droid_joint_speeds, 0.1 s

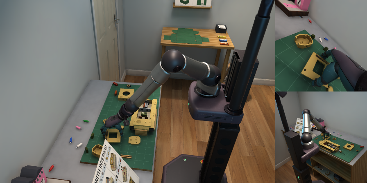R joints -46 59 -27 100 -31 -12 62, 570 215 45, 0 0 -100, 99 15 0, 85, tips 15 -3 125, 23 96 126, 6 96 125, -10 41 57, -21 41 52. Torso joints 800. Base. Camera 291 1112 1010, 12 -81 -58, -99 -15 0

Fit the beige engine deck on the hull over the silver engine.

[-0.25, -0.20, -0.22, 0.15, 0.36, 0.43, 0.25, 0.28, 0.000, 0.000, 0.000, 0.000, 0.000, 0.000, 0.000, 0.000, 0.000, 0.000, 0.000, 0.000, 0.000, 0.000, 0.000, 0.000, 0.000, 0.000, 0.00]
